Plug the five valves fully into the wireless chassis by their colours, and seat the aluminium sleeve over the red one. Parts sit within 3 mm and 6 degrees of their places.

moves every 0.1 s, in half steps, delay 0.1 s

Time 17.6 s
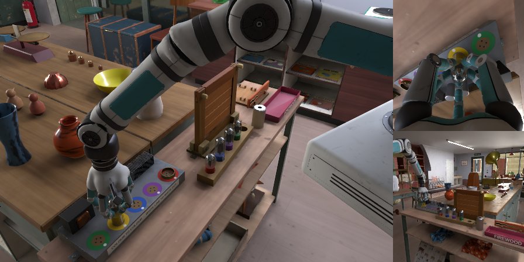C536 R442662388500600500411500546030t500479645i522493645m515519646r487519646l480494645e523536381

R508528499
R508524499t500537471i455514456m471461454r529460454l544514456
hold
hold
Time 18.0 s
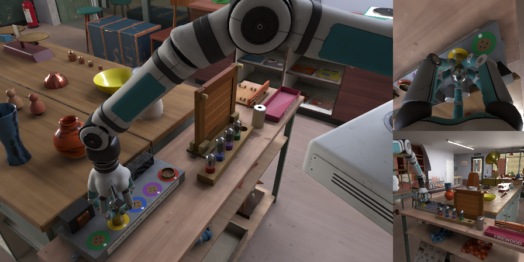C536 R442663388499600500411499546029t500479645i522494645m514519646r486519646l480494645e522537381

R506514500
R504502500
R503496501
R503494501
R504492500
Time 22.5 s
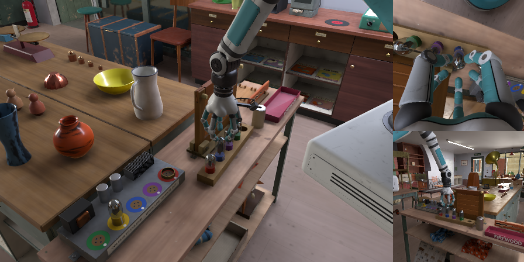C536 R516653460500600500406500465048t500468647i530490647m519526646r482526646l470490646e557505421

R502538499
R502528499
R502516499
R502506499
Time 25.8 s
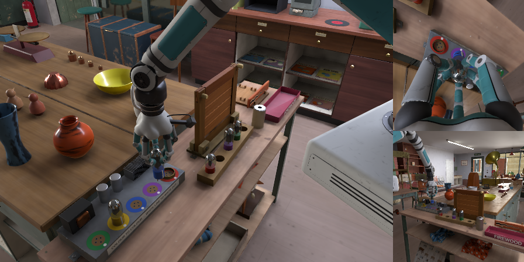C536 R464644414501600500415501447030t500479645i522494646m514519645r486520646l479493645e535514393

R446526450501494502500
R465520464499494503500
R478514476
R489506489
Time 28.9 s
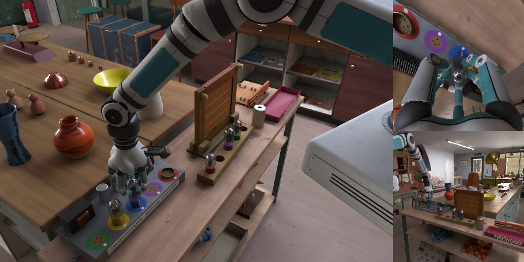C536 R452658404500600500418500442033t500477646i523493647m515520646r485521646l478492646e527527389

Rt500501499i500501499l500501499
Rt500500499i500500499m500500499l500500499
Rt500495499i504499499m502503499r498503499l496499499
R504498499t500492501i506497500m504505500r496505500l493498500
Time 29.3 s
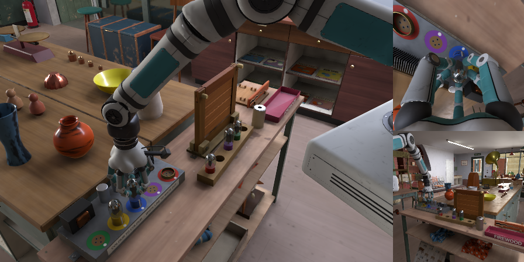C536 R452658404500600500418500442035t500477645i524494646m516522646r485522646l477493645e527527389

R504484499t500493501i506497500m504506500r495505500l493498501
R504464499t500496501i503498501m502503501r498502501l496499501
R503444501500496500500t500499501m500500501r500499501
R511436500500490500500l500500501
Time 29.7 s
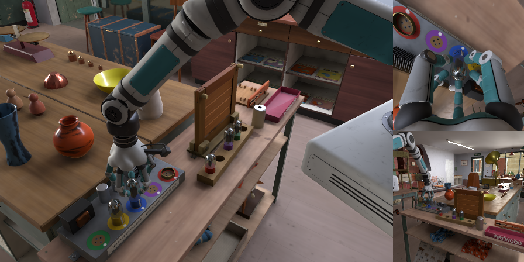C536 R452654404500600500418500442049t500469646i530491646m520527646r481527646l470491646e529523389

R546448497500484500500
R587468497500480500500
R610484501500478500500
R618494506500478500500
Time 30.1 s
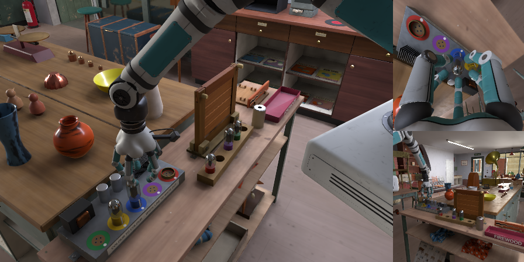C536 R461645403500600500425500434047t500469647i530491647m519526647r481525647l470491647e535512388

R618500512500476500500
R615500520501476497500
R613500532501476497500
R610502541500476500500
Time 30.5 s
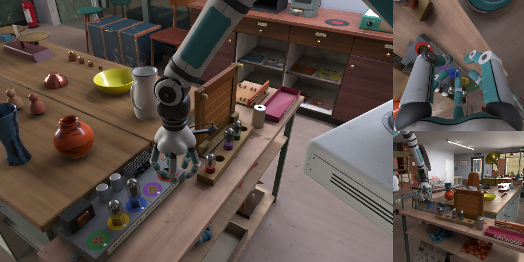C536 R486645406500600500438500422047t500469647i530491647m519526647r482525647l470491647e545500390

R602504553500476500500
R595504564500476500500
R584506579499476498500
R575508589501476497500
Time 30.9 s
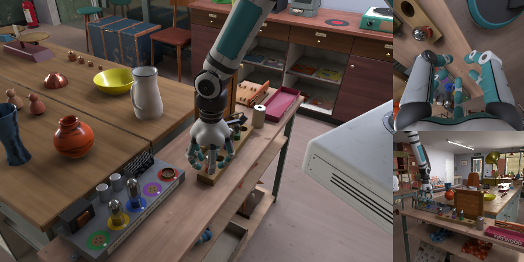C536 R507646417499600500453499412047t500469647i530491647m519526647r482525647l470491647e554494397

R561508597502476499500
R550508603502476499500
R537508608502476499500
R528508611502476499500
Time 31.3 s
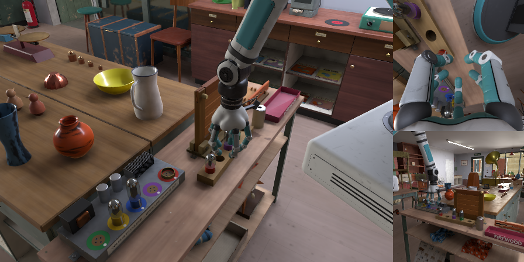C536 R521648437500600500469499405047t500469647i530491647m519526647r482525647l470491647e560495409

R518510613502476499500
R511512612500476500500
R505512597500478500500
R500512579502480499500
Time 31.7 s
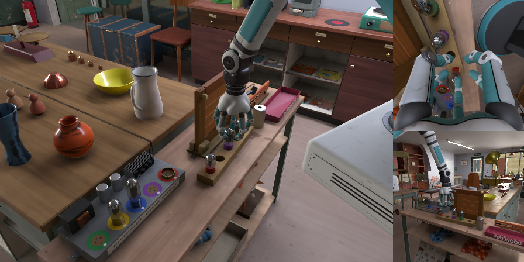C536 R525651464500600499488499401047t500469647i530491647m519526647r482525647l470491647e563503424

R500512556503484501500
R501510536503490501500
R502506516
hold
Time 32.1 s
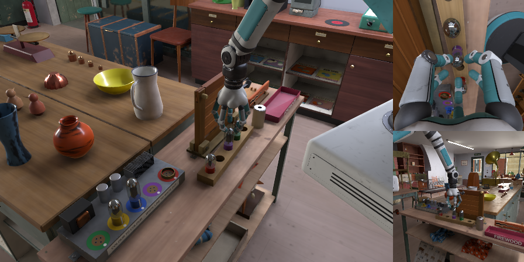C536 R525653475500600500499500400047t500469647i530491647m519526647r482525647l470491647e563508429

R502498499500500500500
hold
hold
R502514499
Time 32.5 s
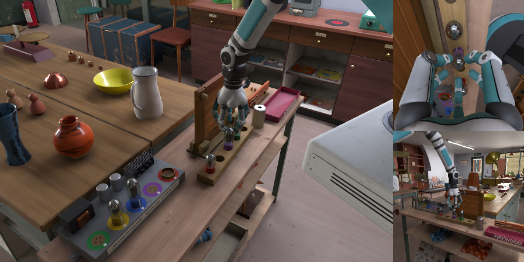C536 R525653475500600500499500400047t500469647i530491647m519526647r482525647l470491647e563508429

R502530499
R502538499
R503536501
R504528499
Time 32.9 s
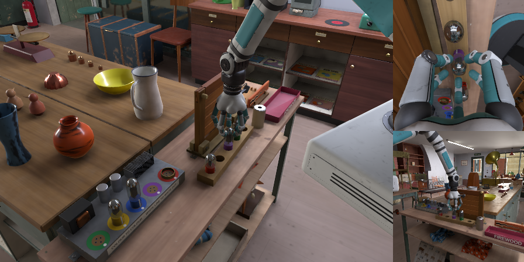C536 R525661475500600500499500400047t500469647i530491647m519526647r482525647l470491647e560513432

R504518499
hold
hold
hold
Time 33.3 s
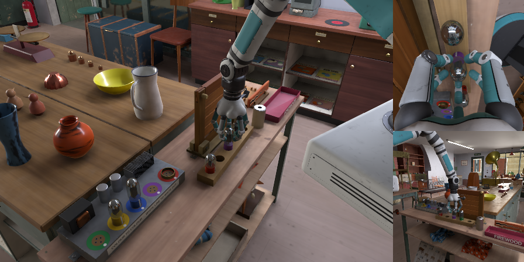C536 R525663475500600500499500400047t500469647i530491647m519526647r482525647l470491647e560515432

R502498499
Rt500502500i498500500m499499500r501498500l502500500
R502500499t500505500i495501500m497496500r503496500l505501500
R502502499t500505500r503496500
Rt500505500i495501500m497496500r503496500l505502500
Rt500505500i495502500m497496500r503495500l505502500
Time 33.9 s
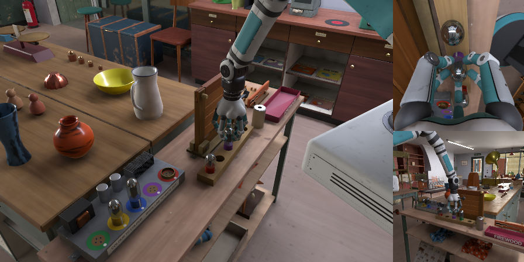C536 R525664475500600500499500400038t500474647i526491647m516523647r484522647l474491647e560515432

Rt500505500i495502500m497496500r503495500l505502500
Rt500501499i499500499m499499499r501499499l501501499
Rt500515492i479507488m487482488r514481487l522507487
R503498501t500529480i461513470m476467470r525466468l539513469
R503486501t500538470i453516454m471460454r529459452l547515453
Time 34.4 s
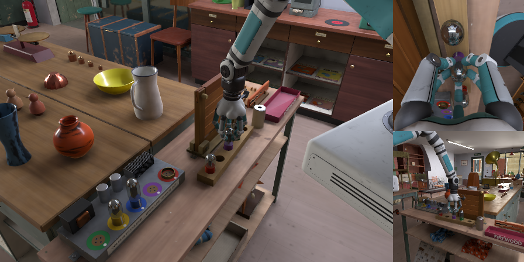C536 R525664475500600500499500400030t500478646i522492646m514519646r487519646l479493646e560515433

R504470499
R503450492500510500500t500535472l545515455
R504438481500520500500i455515455
R507438450500532500500
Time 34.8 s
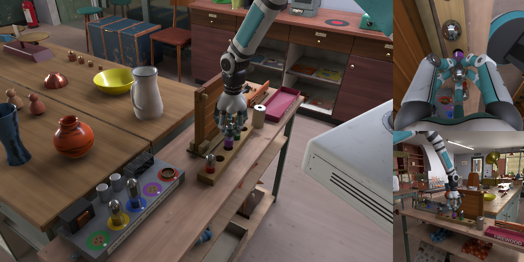C536 R525657474500600500494500400029t500479645i521493645m513520646r487519646l479493645e561511430

R507446418500540500500
R505458397500546500500
R499470391500550500500
R492480390498552501500
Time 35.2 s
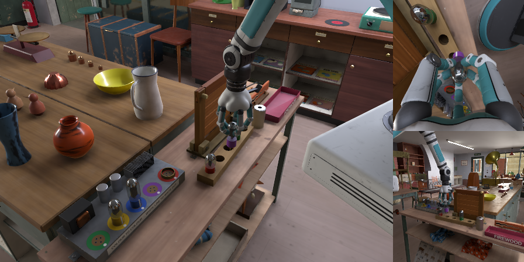C536 R525646454500600501460501409029t500479645i521493645m513520646r487519646l479493645e564496416

R482484391498554501500
R468490394498554501500
R455494399498552501500
R438500410498552501500
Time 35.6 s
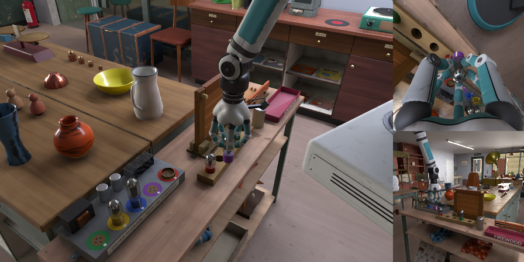C536 R519644434500600501431500428029t500479645i521493645m513520646r487519646l479493645e562492406

R424502424498552501500
R409506441498552501500t500535473l545516455
R400508457498554501500
R396510474498554501500
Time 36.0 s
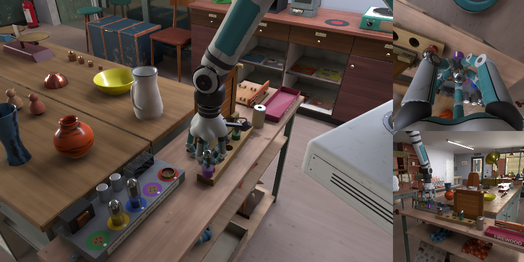C536 R502645419500600500409500459029t500479645i521493645m513520646r487519646l479493645e553495398

R392510488500552500500
R390512497501552502500i455516456m473459454r528459452
R393514505499552503500
R409516509499548503500
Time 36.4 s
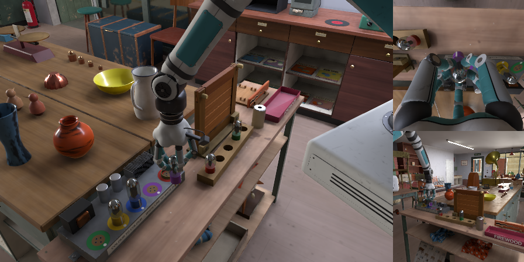C536 R475648417501600500400501502029t500479645i521493645m514520646r487519646l479493645e539509396

R427514511501542502500
R450512509501532502500
R469512508501522502500
R487506505
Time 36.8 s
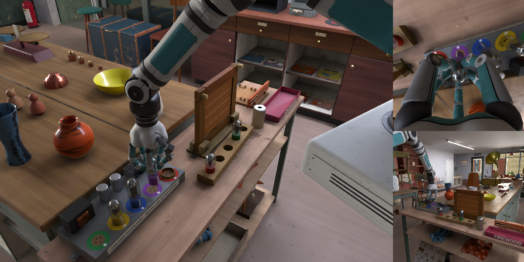C536 R463652419500600500403500525029t500479645i521493645m514520646r487519646l479493645e534517397

R498500501
hold
hold
R502506499500504500500
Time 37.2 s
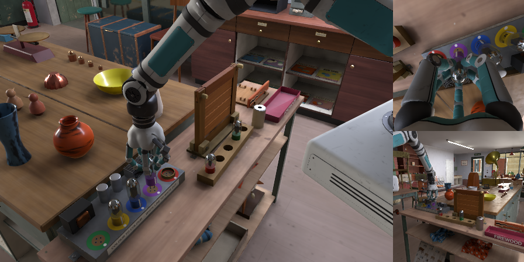C536 R462652419500600500404500527029t500479645i521493645m514520646r487519646l479493645e533519397

R502516499500506500500
R502520499
R504520500t500534474i456517456r527458452l544517456
R504520500
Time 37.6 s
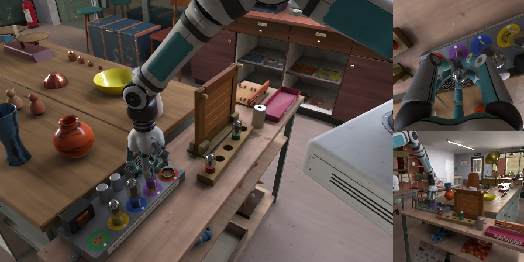C536 R462657419500600500405500530029t500479645i521493645m514520646r487519646l479494645e531522397

R504520500
R504524499500502500500
R506524498
R507526497
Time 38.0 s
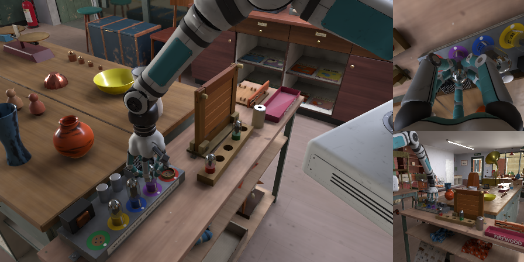C536 R462660419500600500405500531029t500479645i521493645m514520645r487519646l479494645e530524398

R508524499t500535473i455515456m472461456r528460454l545514455
hold
R506524498
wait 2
R504514499
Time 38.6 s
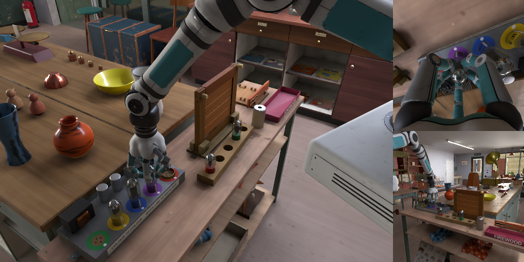C536 R462660419499600501405499531029t500479645i521493645m513519645r487519646l479493645e530525398

R502504499
R502498499
R503494501
hold
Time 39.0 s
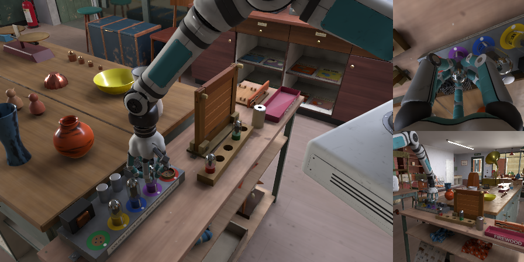C536 R462660419500600500405500531029t500479645i521493645m513519645r487519646l479493645e530524398

hold
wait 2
R502498499t500520488i472509482m483476482r517475481l528509482
R502502499t500500499i499500500m500499500r500499500l501500500
R504504499t500499500i500501500m500500501r500500501l500501500
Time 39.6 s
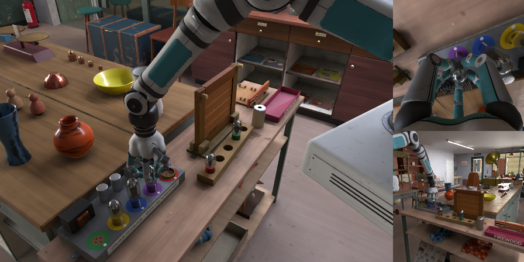C536 R462660419500600500405500531031t500477645i522492646m514520646r486520646l478492646e530524398

Ri500501500m500501500r500501500l500500499
Rt500500499i500500499
Rm500500499r500500499l500500499
Rt500496500i504499499m502503499r497503499l496499500
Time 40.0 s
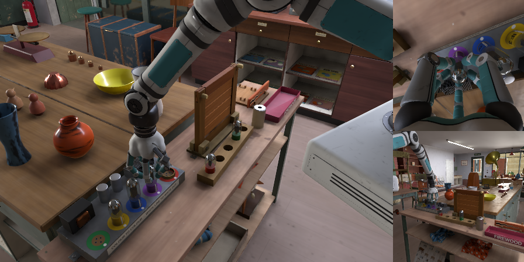C536 R462660419500600500405500531035t500476645i524491646m515522646r486521646l477492645e530524398

R504498499t500493501i506499500m504505500r496505500l493498501
R504484499t500493502i506499501r496504500l493498501
R502464499t500496501i503499501m502502501l496499501
R502446499500496500500
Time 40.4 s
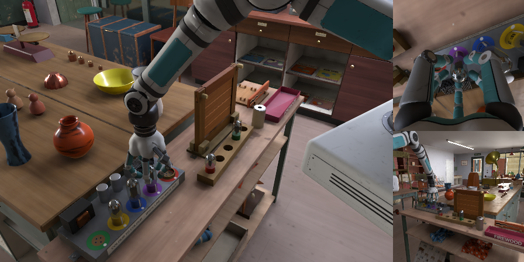C536 R462657419500600500405500531047t500469646i529490646m518526646r482526646l470490646e531522397

R511436500500492500500
R547448499500488500500
R587468497500486500500
R610486501500484500500
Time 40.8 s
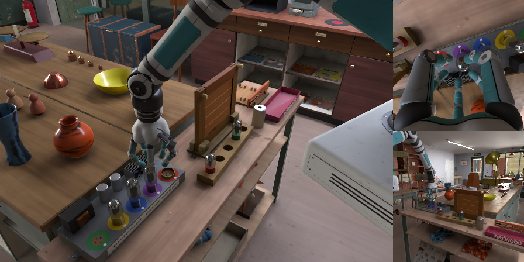C536 R468647419500600500403500524048t500468646i530490646m519526646r481526646l470490647e536514396

R615494505500482500500
R616500513499480498500
R615500520499480498500
R613502532500482500500
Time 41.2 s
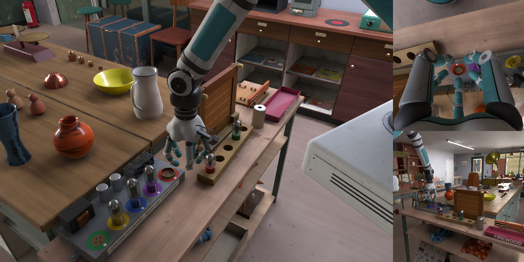C536 R495647421500600500400500509048t500468646i530490646m518526646r481526646l470490647e548500399

R608502542500482500500
R603504555499482498500
R594504567499482498500
R584506579502482499500
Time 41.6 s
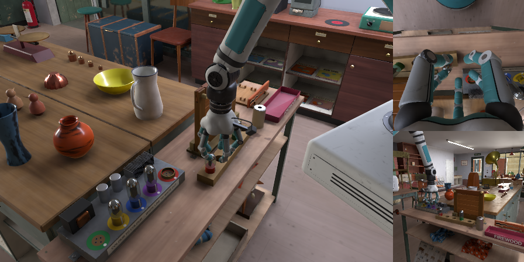C536 R517648433500600499400500495048t500468646i530490646m518526646r481526646l470490647e558495406

R572506588502480499500
R559508597502480499500
R548508604500482500500
R537510608500482500500
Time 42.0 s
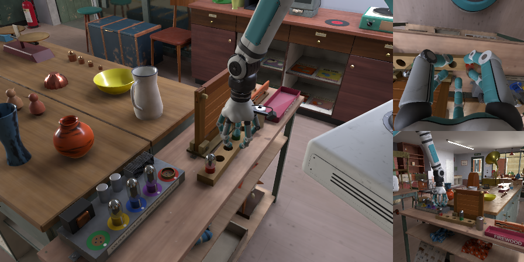C536 R529649450499600500401499483048t500468646i530490646m518526646r481526646l470490647e563496415

R526510612502480499500
R516512614502480499500
R508512610502482499500
R505512597502484499500
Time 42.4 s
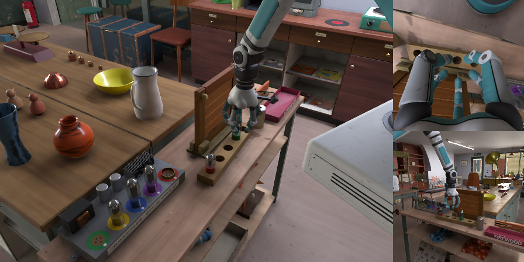C536 R534652474500600499405499469048t500468646i530490646m518526646r481526646l470490647e567503427

R500510579502486499500
R499510554502488499500
R498512535502492499500
R500508517
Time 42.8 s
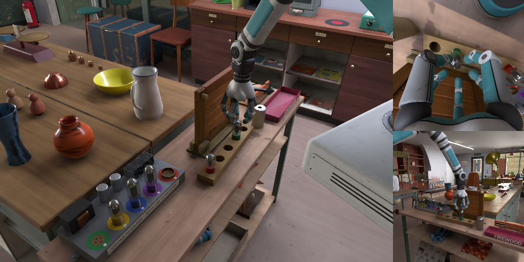C536 R534655489500600500409500460048t500468646i530490646m518526646r481526646l470490647e568512435

hold
R501498497501500502500
R501498497
hold
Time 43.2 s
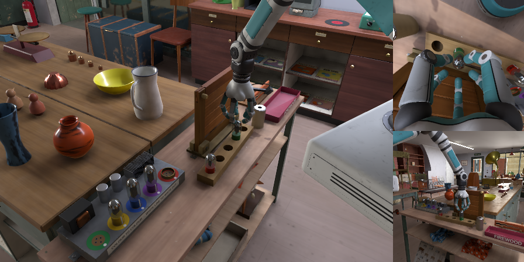C536 R533656491500600500409500459048t500468646i530490646m518526646r481526646l470490647e568513437

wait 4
R501498497
hold
hold
hold
R502514499
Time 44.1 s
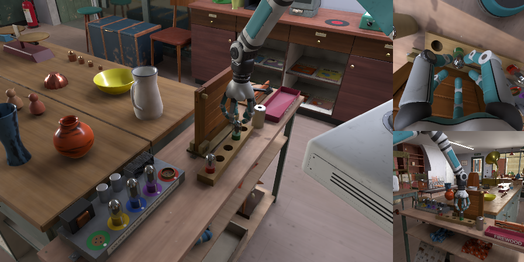C536 R533656491500600500409500459048t500468646i530490646m518526646r481526646l470490647e567513437

R504530499
R504538499
R503536501
R502528499
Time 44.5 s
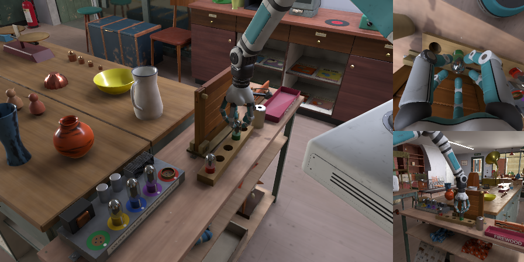C536 R533662491500600500409500459048t500468646i530490646m518526646r481526646l470490647e566518439

R502516499
R502506499
hold
hold
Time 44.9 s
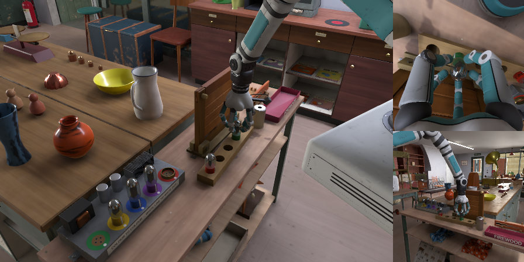C536 R533666491500600500409500459048t500468646i530490646m518526646r481526646l470490647e565520440

hold
R502500499t500503500i498501500m498497500r501498500l503501500
R502502499t500504500i496501500m498496500r502497500l505502500
Rt500504500m498496500
Rt500504500i496501500m497496500r502497500l505502500
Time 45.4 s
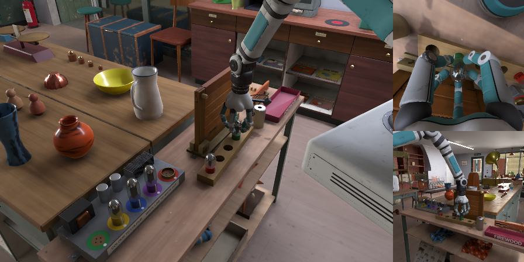C536 R533666491500600500409500459041t500472646i527491646m517523646r483524646l474491647e565521440

Rt500504500i496502500m497496500r502497500l505502500
Rt500504500m497496500r502497500l505502500
Rt500499500i496502500m500500499r503497500l501500500
R502496499i501500500m500500499r503497500
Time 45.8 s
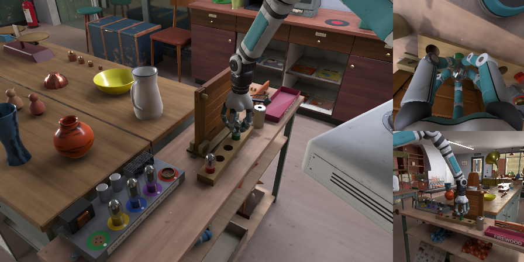C536 R533666491500600500409500459035t500475647i524492647m515521647r485521646l476493647e565520440

R502484499t500501500i499500500m498498499r501500500l503501499
R502468499t500517492i478507488m486480488r513483488l524508487
R502448493500504500500t500531481i460513470m475466470r523468471l541513468
R501432480500508500500t500538470i453515452m470459452r528461454l548515450
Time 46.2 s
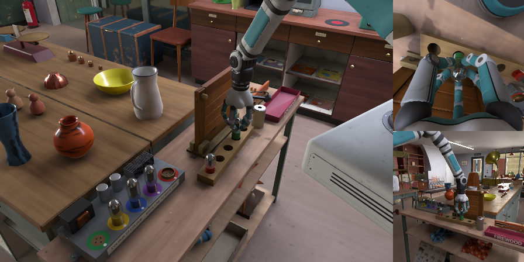C536 R533660490500600500408500460031t500477646i522493646m514519646r487519645l479494647e567516438

R498428449500512500500t500537471i454515454m470460453r528462456l548514451
R495436414500516500500t500536472i455515455
R490450390500520500500i455515456l548513452
R485464384498520501500t500535473
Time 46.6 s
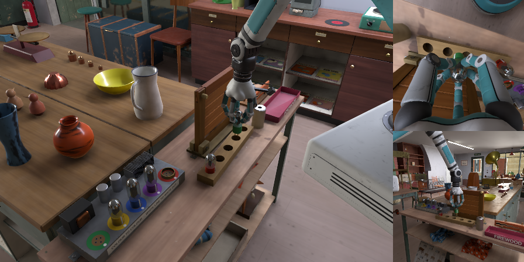C536 R531647474500600501404500471030t500478645i521493645m514519646r487519645l479494646e568501426

R480476381497520499500
R476484381497522499500
R470490383498522501500
R464492385498522501500
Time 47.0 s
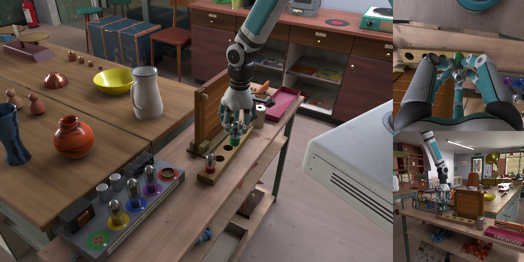C536 R526643449500600500401500486030t500478645i521493645m514519646r487518645l479494646e565494413

R458496385500520500500
R451498388500520500500
R444502393498522501500
R437502398498522501500
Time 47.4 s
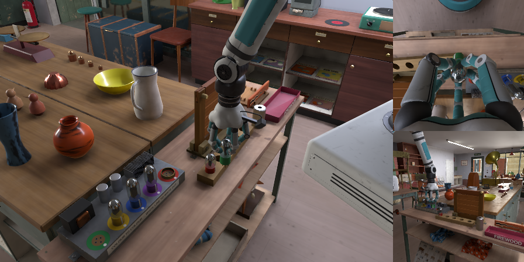C536 R516643428501600501400501500030t500478645i521493645m514519646r487518645l479494646e560492403

R430504403499520503500
R423506405499520503500
R416508410498522501500
R412510416498522501500
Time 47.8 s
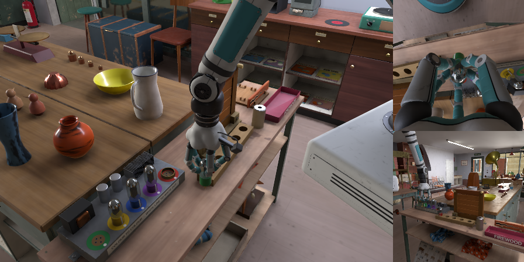C536 R498645405501600501402500517030t500478645i521493645m514519646r487518645l479494646e550495390

R409510424498520501500
R404510430499520503500m469461453l548512451
R400512436499522503500
R395512440498522501500
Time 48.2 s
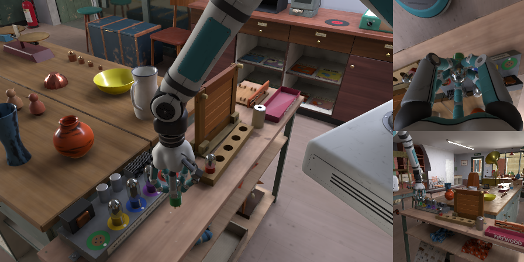C536 R477648389500600500406500533030t500478645i521493645m514519646r486518645l479494646e539504382

R393512445498520501500
R391514450501520502500
R389514457501522502500
R391514463499522503500
